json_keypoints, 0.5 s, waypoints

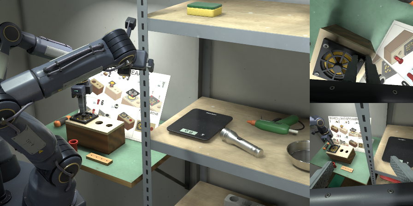R 298 -283 480, 72 48 -50, 51 -86 -9, 110. L 549 225 123, 0 0 -100, 89 46 0, 14. Base. Camera -610 -1095 876, 72 57 -39, 62 -79 -2
{"right": {"points": [211.9, -340.7, 539.8, 265.3, -227.1, 486.1, 331.5, -338.4, 474.1]}, "left": {"points": [549.3, 225.0, 243.2, 564.4, 232.8, 123.2, 534.4, 217.3, 123.2]}, "base": [0.0, 0.0, 0.000]}

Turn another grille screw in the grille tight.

{"right": {"points": [211.9, -340.7, 539.7, 265.4, -227.1, 486.1, 331.6, -338.4, 474.1]}, "left": {"points": [549.4, 224.8, 243.3, 549.6, 241.6, 123.3, 549.8, 207.9, 123.3]}, "base": [0.1, 0.0, 0.000]}
